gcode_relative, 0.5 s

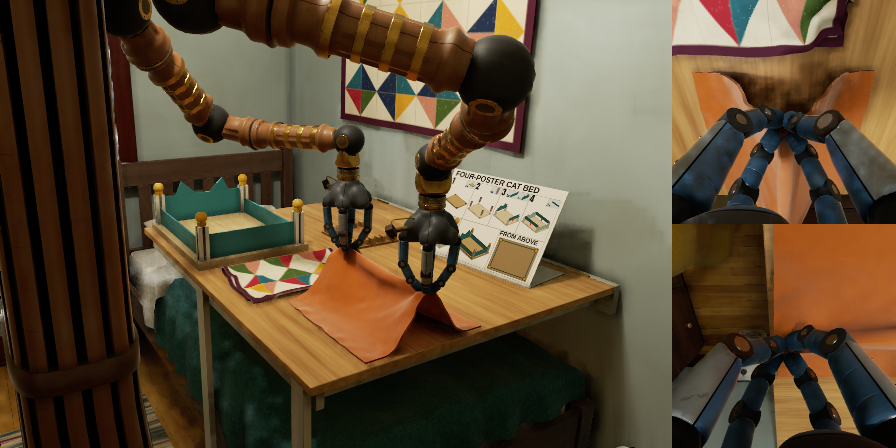R 603 -204 143, 0 0 -100, 71 71 0, 5, tips 0 -10 178, 16 -1 179, -1 14 177, -13 -2 180. L 601 124 144, 0 0 -100, 71 71 0, 5, tips 0 10 179, 13 1 179, 0 -15 178, -16 -1 178. Base. Camera -214 -1116 645, 51 81 -29, 85 -53 2

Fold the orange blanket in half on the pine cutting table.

T1 G91 G1 X-4.4 Y-0.1 Z52.2 A0.1 B-0.1 C0.0 S0.0
T2 G91 G1 X-3.9 Y4.1 Z51.8 A0.0 B-0.1 C-0.4 S0.0
